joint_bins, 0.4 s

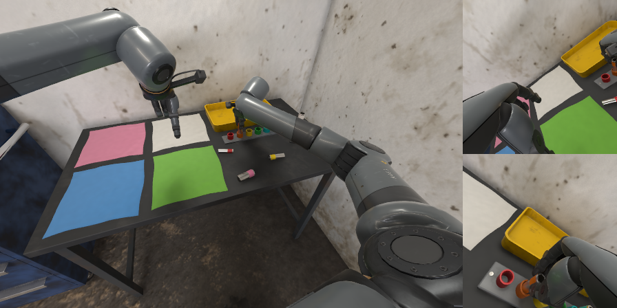R joints 49 55 -41 83 45 -68 45, 727 -323 877, 2 0 -100, 98 -19 2, 9, tips 18 31 123, 24 58 125, 6 56 125, -14 43 56. L joints 103 41 -77 80 -105 78 -116, 605 -49 1024, 0 0 -100, -100 0 0, 71, tips 17 13 122, 29 -105 124, 6 -44 75, -13 -40 67. Torso joints 550. Base. Camera 127 -32 1311, 68 -28 -68, -38 -92 0

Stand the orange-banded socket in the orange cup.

126 127 127 128 126 130 129 0 128 128 128 128 128 128 128 128 128 128 128 128 128 128 128 128 128 128 128 189 128 128 128 128 128 128 128 128 128 128 128 128 128 128 128 128
